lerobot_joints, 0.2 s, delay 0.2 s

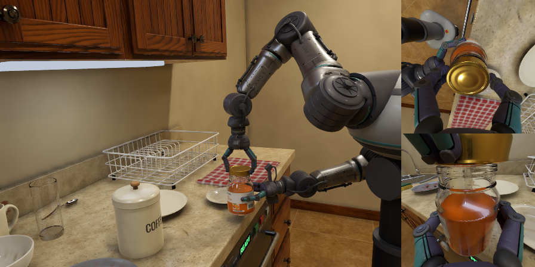R joints 33 -17 96 59 32 -6 -90, 241 283 76, 21 97 -7, 98 -22 0, 63, tips 0 -37 96, 8 38 97, -8 37 97. L joints 134 -15 -39 129 68 -40 151, 244 283 143, 0 0 -100, 58 82 -1, 52, tips 0 32 96, 8 -29 96, -8 -32 97. Torso joints 458. Camera -458 602 408, 94 -29 -21, -30 -95 -6
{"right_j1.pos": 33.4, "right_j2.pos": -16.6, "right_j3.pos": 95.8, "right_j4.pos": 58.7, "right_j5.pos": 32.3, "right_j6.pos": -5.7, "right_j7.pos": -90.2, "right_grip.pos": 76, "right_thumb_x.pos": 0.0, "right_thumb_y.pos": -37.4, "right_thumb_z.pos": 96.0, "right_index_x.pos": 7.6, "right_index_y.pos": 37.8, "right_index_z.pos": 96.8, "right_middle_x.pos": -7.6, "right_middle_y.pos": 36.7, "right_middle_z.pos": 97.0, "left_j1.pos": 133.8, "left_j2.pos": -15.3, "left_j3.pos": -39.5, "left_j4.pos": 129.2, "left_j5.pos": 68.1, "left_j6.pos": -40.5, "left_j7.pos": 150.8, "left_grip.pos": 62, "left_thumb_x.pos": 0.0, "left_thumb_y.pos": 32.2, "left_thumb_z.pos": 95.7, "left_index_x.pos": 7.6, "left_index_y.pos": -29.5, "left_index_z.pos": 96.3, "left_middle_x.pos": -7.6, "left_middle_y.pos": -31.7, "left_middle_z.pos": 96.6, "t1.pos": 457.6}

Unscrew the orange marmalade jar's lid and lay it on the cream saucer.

{"right_j1.pos": 33.1, "right_j2.pos": -16.3, "right_j3.pos": 96.2, "right_j4.pos": 59.7, "right_j5.pos": 32.1, "right_j6.pos": -5.1, "right_j7.pos": -90.5, "right_grip.pos": 58, "right_thumb_x.pos": 0.0, "right_thumb_y.pos": 1.3, "right_thumb_z.pos": 86.9, "right_index_x.pos": 7.6, "right_index_y.pos": 4.9, "right_index_z.pos": 91.9, "right_middle_x.pos": -7.6, "right_middle_y.pos": 2.8, "right_middle_z.pos": 90.9, "left_j1.pos": 134.1, "left_j2.pos": -15.9, "left_j3.pos": -39.8, "left_j4.pos": 128.6, "left_j5.pos": 67.1, "left_j6.pos": -41.4, "left_j7.pos": 151.7, "left_grip.pos": 45, "left_thumb_x.pos": 0.0, "left_thumb_y.pos": -2.3, "left_thumb_z.pos": 84.6, "left_index_x.pos": 7.6, "left_index_y.pos": -0.6, "left_index_z.pos": 88.6, "left_middle_x.pos": -7.6, "left_middle_y.pos": 0.2, "left_middle_z.pos": 87.7, "t1.pos": 457.7}
